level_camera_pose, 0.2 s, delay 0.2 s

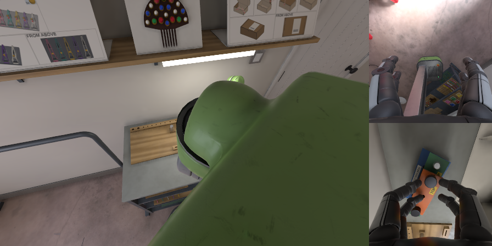R 285 705 644, 0 100 0, 33 0 -94, 34, tips 19 -25 147, 18 25 147, -18 24 147, -18 -24 146. L -299 602 -562, 0 100 0, -82 0 58, 126, tips 18 74 147, 18 -74 147, -18 -74 147, -18 74 147. Base. Head -60 52. Camera 1661, 0 78 62, 100 0 0
R571676411500600500533500406034t500500500i500500500m500500500r500500500 L425650109500600500418500558126t500500500i500500500m500500500r500500500 B500500500 E500500

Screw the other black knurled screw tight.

R574676408500600500596500472034i500501500 L425650109501600500418500558126 E499500
